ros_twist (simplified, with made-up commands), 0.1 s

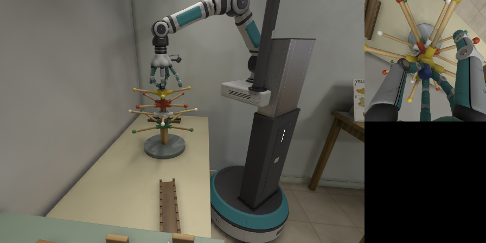R 241 573 381, -1 0 -100, -48 88 0, 23, tips 0 -19 146, 90 -29 145, 12 15 146, -11 17 146, -91 -30 144. Base. Camera -560 1009 576, 75 -52 -41, -57 -82 0

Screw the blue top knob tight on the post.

twist: {linear: {x: 0.000, y: 0.000, z: 0.000}, angular: {x: 0.02, y: 0.00, z: -2.00}}
gripper: {position: 0.008}
thumb: {thumb_x: 0.000, thumb_y: 0.000, thumb_z: 0.000}
index: {index_x: 0.000, index_y: 0.000, index_z: 0.000}
middle: {middle_x: 0.000, middle_y: 0.000, middle_z: 0.000}
ring: {ring_x: 0.000, ring_y: 0.000, ring_z: 0.000}
little: {little_x: 0.000, little_y: 0.000, little_z: 0.000}
cmd_vel: {linear: {x: 0.000, y: 0.000}, angular: {z: 0.00}}
